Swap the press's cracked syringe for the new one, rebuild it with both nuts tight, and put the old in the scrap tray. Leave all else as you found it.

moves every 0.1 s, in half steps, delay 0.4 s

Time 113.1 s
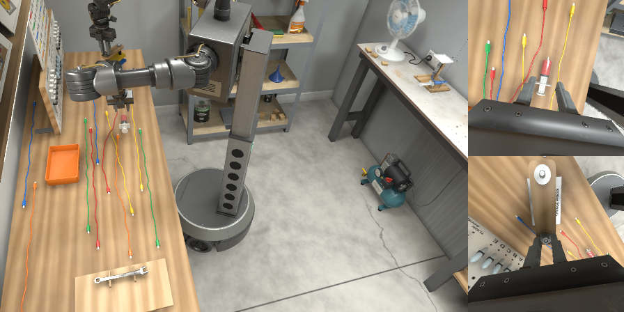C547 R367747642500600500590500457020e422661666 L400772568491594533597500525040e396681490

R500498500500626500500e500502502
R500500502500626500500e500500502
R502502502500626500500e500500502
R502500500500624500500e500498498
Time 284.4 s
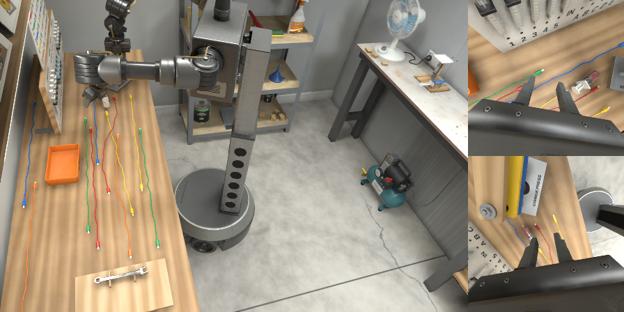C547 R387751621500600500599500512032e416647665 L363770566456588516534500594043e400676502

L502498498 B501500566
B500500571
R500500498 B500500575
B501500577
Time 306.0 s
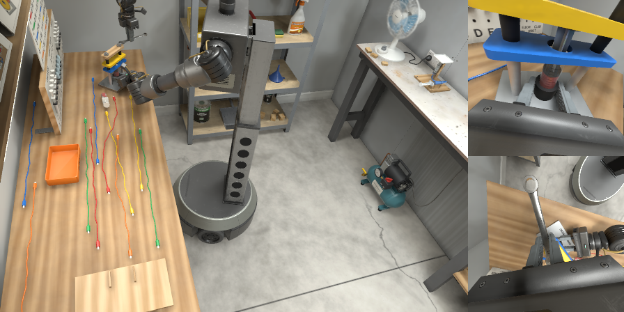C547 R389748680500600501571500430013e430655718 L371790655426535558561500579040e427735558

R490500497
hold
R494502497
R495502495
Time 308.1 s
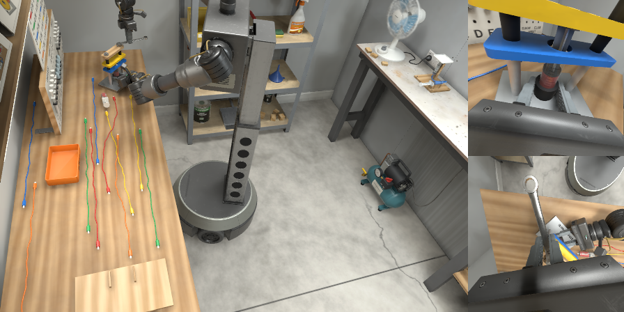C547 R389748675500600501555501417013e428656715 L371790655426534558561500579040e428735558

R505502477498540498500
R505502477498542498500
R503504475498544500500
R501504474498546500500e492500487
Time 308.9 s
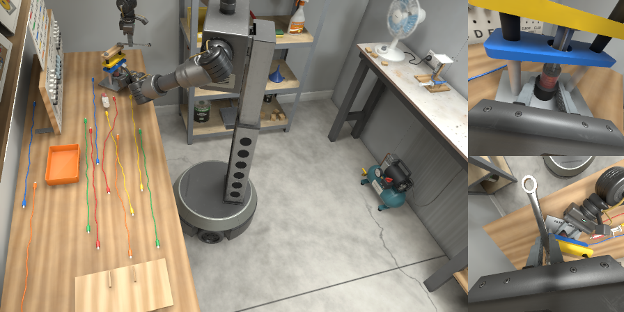C547 R392748667500600501504501400013e426657712 L370790655426533558561500579040e428735558

R491504473498548500500
R489504473498548500500
R487504475498548500500
R485504476496546500500
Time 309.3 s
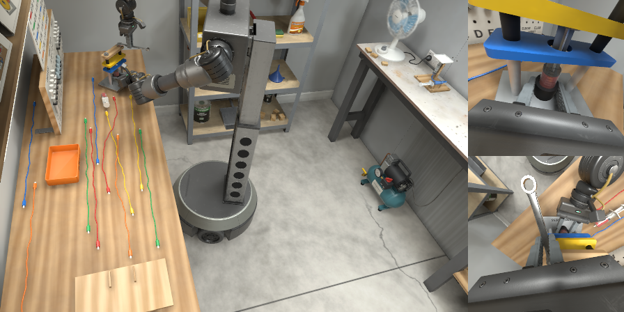C547 R392748663500600501475501403013e424656708 L370790655426533558561500579040e428735558

R485504476496548500500
R483504478496546500500e492496481
R481504478496546500500e493486479
R479504480496544500500e494492481
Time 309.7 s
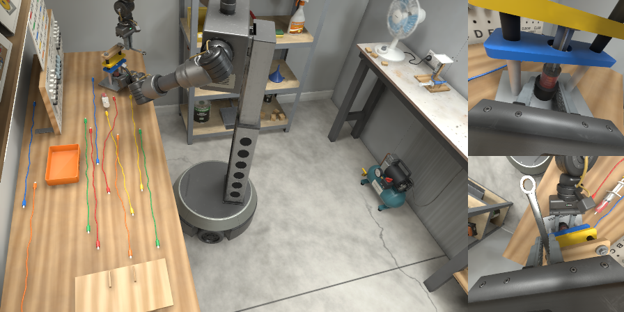C547 R391748659500600502449501414013e422658705 L370790655426533558561500579040e428735558

R479504480498544500500
R478504483498542500500
R478504485496540500500
R478504487496538502500
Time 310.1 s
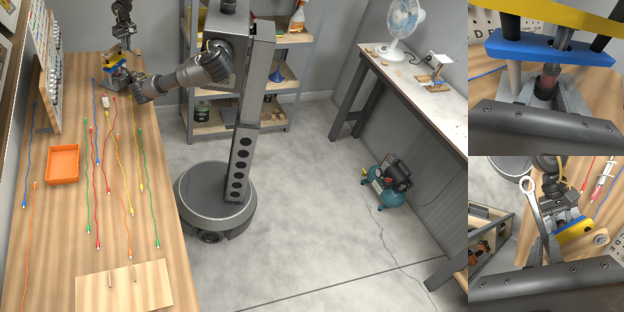C547 R389748656500600501430501428013e421656702 L370790655425533558561500579040e428735558

R478504488498534502500
R481504490498526502500
hold
hold
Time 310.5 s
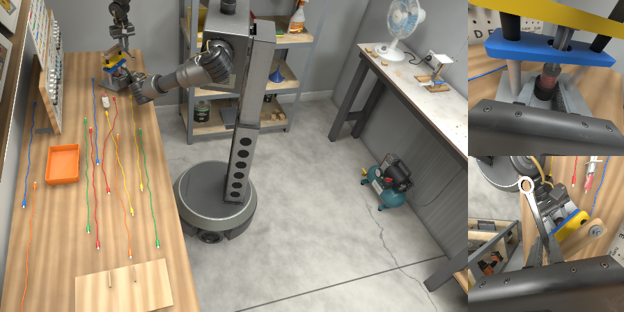C547 R387748654501600501415501447014e420657699 L371790655426533558562500579040e428735558

R490504497498502502500
R494504501498494502500
R498504502498488500500
R502504504498486500500
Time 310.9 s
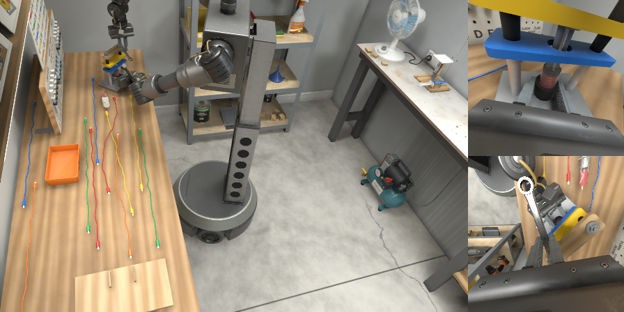C547 R386748653501600501412501453014e419658698 L371790655426533558562500579040e428735558

R508504499498488500500
R511500493
R515492488 L498514502
R516486486500498498500
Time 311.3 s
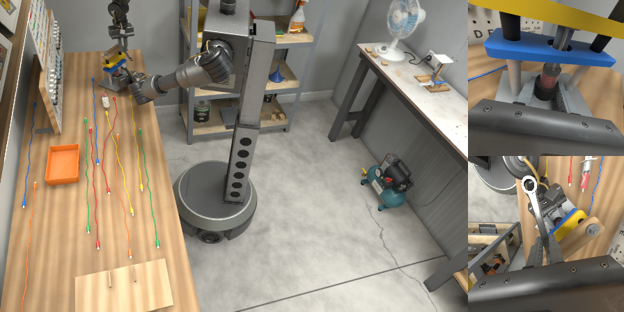C547 R387749653500600501416500445013e420657699 L371790655426533558562500579040e428735558

R511480491500488498500
R502478498500472500500
R491486505500444500500e505476495
R483498510500420500500e503480492
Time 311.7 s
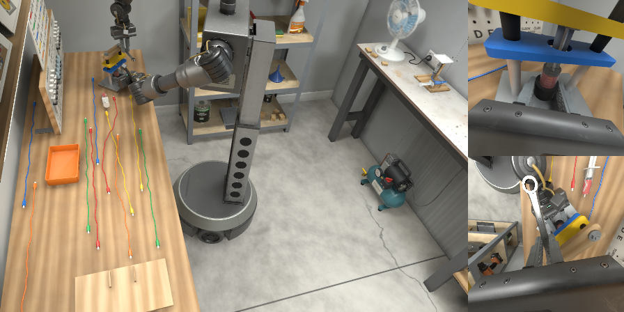C547 R390747651500600500418500443013e420656699 L371790655426533558562500579040e428735558

R478504515500406498500e501486490
R476502515500402500500e501486492
R477502513500402500500e501486490
R477502513500400500500e501486490 L498514502
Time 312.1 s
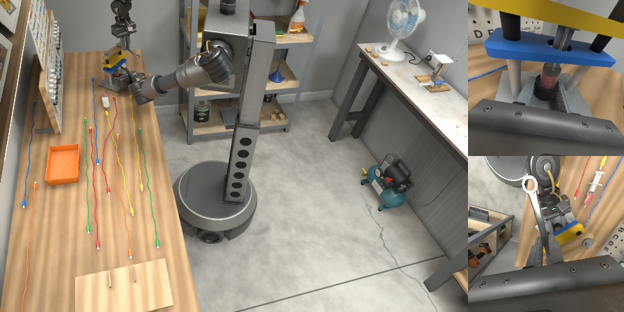C547 R390744651500600500444500417013e421652698 L371790655426533558562500579040e428735558

R477504513500404500500e501486488
R479504513500408500500e503484490
R483502512500428500500
R487502510500450500500
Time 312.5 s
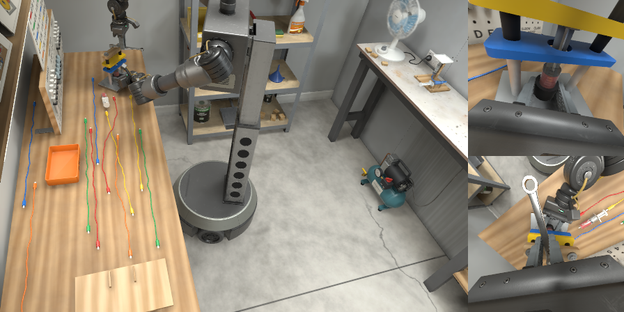C547 R385744653500600500510500401013e421649696 L371790655426533558562500579040e428735558

R493502505500476500500
R496502502500492500500
hold
hold
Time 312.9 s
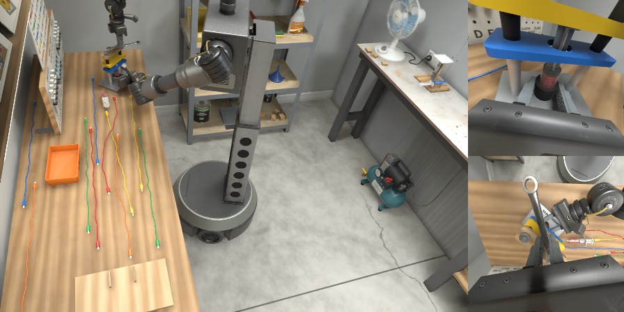C547 R382744655500600500556500417013e422647695 L371790655426533558562500579040e428735558

hold
hold
R497504504
R495506505
R497504504
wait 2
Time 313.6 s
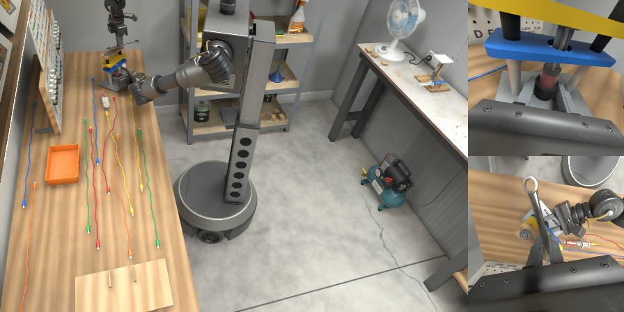C547 R382744655500600500562501421013e422647694 L371790655426533558562500579040e428735558

R498510498500502500500
R497518494500506498500
R497522490
R495516493
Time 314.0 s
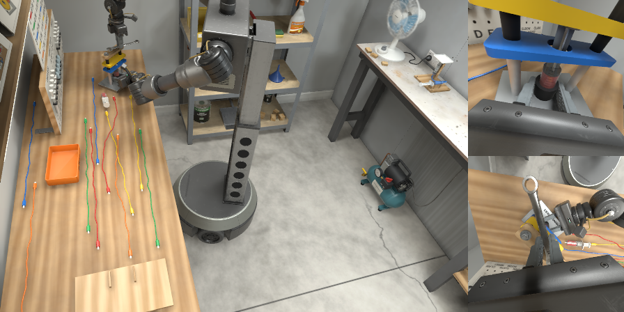C547 R382745656500600500562501421013e422647695 L371790655426533558562500579040e428735558

R493510495
R494506499
R492504499498500500500
R492502501
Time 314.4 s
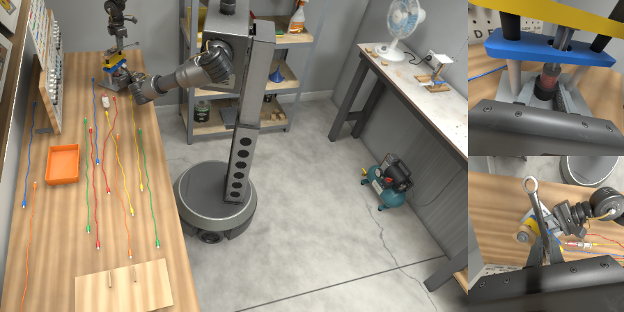C547 R382748654500600500560500420013e420650693 L371790655426533558562500579040e428735558

R490502501500500500500
hold
R492502503
R494502501
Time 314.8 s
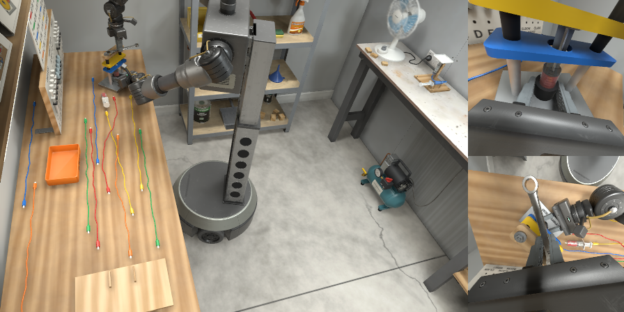C547 R381748654500600500559500419013e420650693 L371790655426533558562500579040e428735558

R494502497
R493502495
hold
R496502500
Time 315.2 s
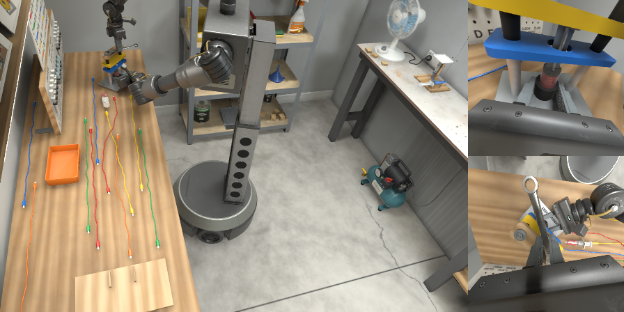C547 R380748653500600500560500420013e420650692 L371790655426533558562500579040e428735558

hold
hold
R496502498
R493504495
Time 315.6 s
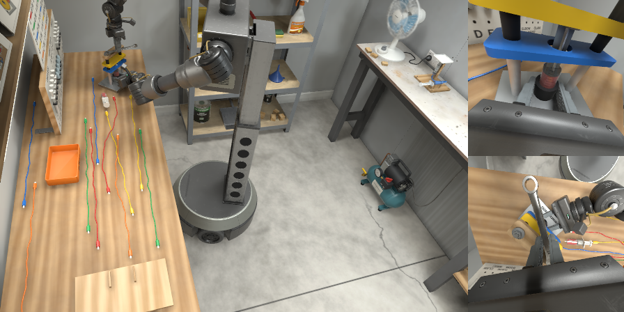C547 R380748652500600500559500419013e419650691 L371790655426533558562500579040e428735558

hold
R496506498500502498500
R500506498500510498500
R501506494500518500500
R505506491502524498500
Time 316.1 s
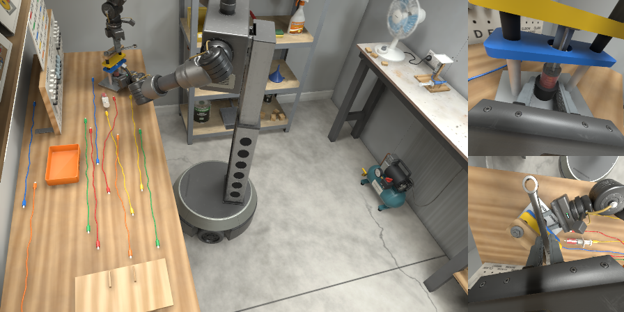C547 R379748651499600500559500419013e419651690 L371790655426533558562500579040e428735558

R505504489500530498500
R507504487500534498500
R506504485500536498500
R504504483500536498500
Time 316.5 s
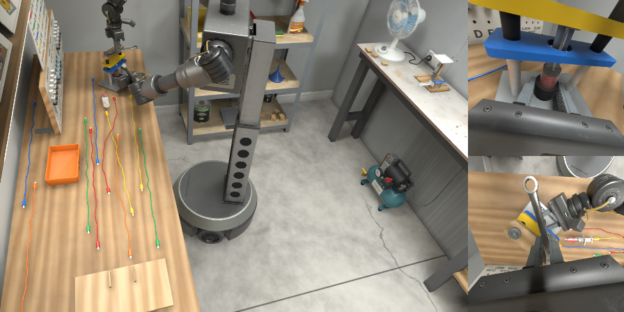C547 R380749650499600500551500414013e419651690 L371790655426533558562500579040e428735558

R504504481500538498500
R502504480500542500500
R502504480498544500500
R499504478498544498500
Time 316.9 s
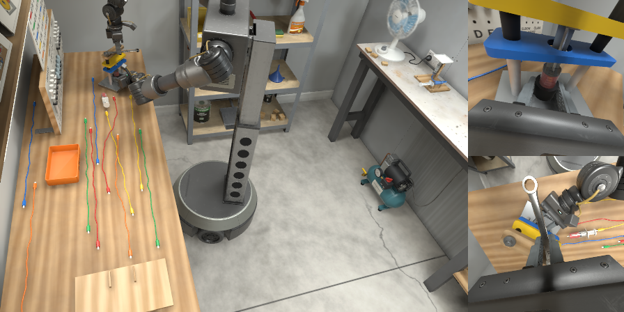C547 R381749647500600500530500405013e418653689 L371790655426533558562500579040e428735558

R497504478498544498500e494506485
R495504476498546498500
R493504477498548500500
R491504475498548500500
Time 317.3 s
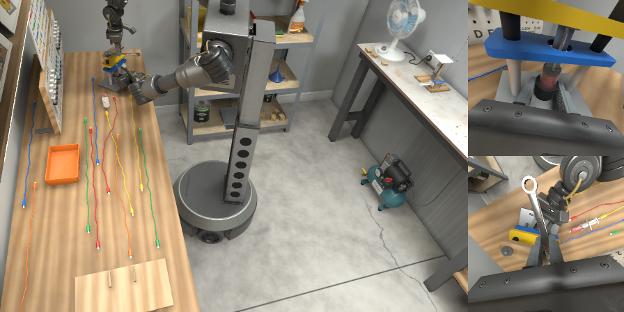C547 R382749643500600501503501400013e417655687 L371790655426533558562500579040e428735558

R489504477498548500500
R487504477498550500500
R485504478498550500500
R483504478498550500500
